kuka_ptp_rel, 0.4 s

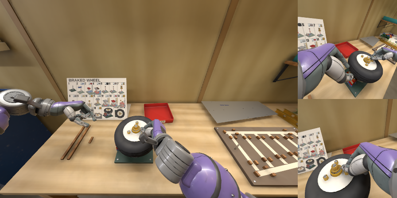R joints 46 22 -51 135 -7 -85 100, 450 24 992, 38 62 -69, 89 -45 9, 0, tips 25 50 121, 17 54 124, 7 45 64, -10 43 56. L joints 64 74 -40 97 128 -62 -4, 454 247 1046, -32 -67 -67, -90 43 0, 9, tips 15 -30 125, 15 -64 125, 6 -44 74, -10 -40 66. Torso joints 454. Base. Head 0 34. Camera 164 0 1358, 83 0 -56, 0 -100 0

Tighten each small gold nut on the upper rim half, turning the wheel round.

R: PTP_REL {A1 0.12, A2 -0.26, A3 -0.18, A4 -0.01, A5 -0.34, A6 -0.64, A7 -0.08}
R: SET_thumb({thumb_x 3.2, thumb_y 12.7, thumb_z -6.4})
R: SET_index({index_x 2.6, index_y -13.7, index_z -6.4})
R: SET_middle({middle_x 0.2, middle_y -0.7, middle_z 0.4})
R: SET_ring({ring_x 0.1, ring_y -1.2, ring_z 0.5})
L: PTP_REL {A1 -0.03, A2 0.06, A3 0.01, A4 0.09, A5 0.02, A6 0.05, A7 0.01}
L: GRIP(8.9)
